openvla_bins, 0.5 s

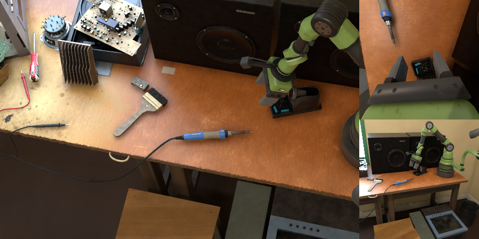R 240 -79 1634, -31 48 82, -5 -87 49, 60. Camera 1516, -10 -47 -88

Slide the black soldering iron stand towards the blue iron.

170 120 119 131 149 117 162
